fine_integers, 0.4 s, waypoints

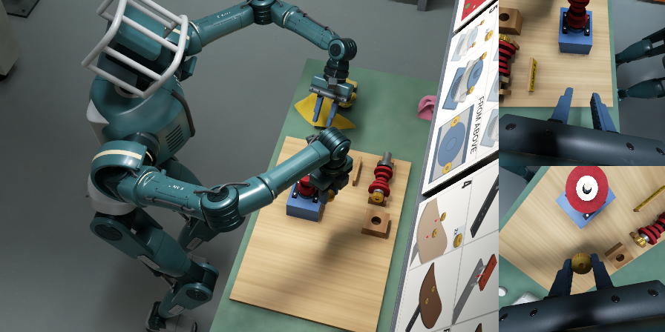R 543 -145 1048, -1 -1 -100, 60 80 -1, 30. L 502 138 1003, -17 -52 -84, -95 32 0, 31. Base. Camera 558 -1147 2521, -13 58 -80, 99 16 -4
54277,-14515,104822,-9954,-29770,155,3048,50239,13820,100335,15364,-21404,4569,3070,0,0,0

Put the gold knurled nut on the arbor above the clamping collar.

50732,-9288,109509,1522,-31322,84,2075,50214,13806,100358,15366,-21407,4574,3070,4,-1,1
